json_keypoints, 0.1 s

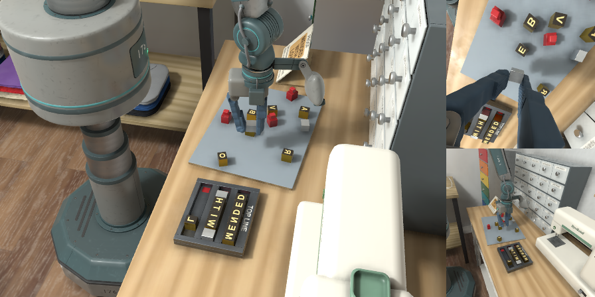R 473 -232 840, 1 0 -100, 100 2 1, 23. Camera 489 -1059 1581, -8 71 -70, 100 9 -2
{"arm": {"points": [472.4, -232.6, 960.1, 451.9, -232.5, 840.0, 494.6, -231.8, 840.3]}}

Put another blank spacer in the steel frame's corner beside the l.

{"arm": {"points": [445.1, -298.7, 960.1, 435.3, -299.0, 840.1, 455.3, -299.5, 840.1]}}
